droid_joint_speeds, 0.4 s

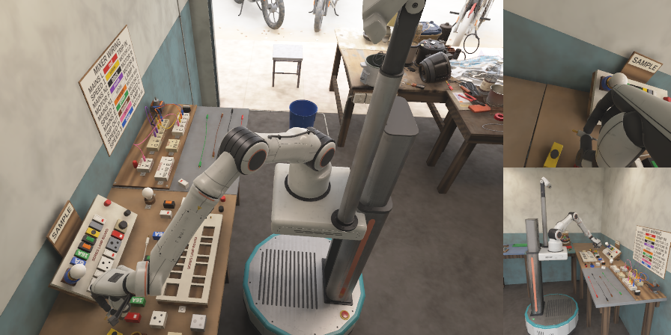R joints -48 53 78 130 -48 -45, 663 482 75, 16 15 -97, 91 -41 9, 0, tips 25 51 155, 26 76 157, 10 64 90, -14 60 80, -31 59 73. Torso joints 584. Base. Camera 186 869 1132, 7 -70 -71, -100 -9 0

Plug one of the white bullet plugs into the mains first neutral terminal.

[0.08, -0.52, 0.30, 0.17, -0.05, -0.30, 1.00, 0.001, 0.008, -0.001, 0.001, -0.007, -0.005, 0.000, 0.000, 0.000, 0.000, 0.000, 0.000, 0.000, 0.001, -0.003, 0.000, 0.000, 0.000, 0.000]
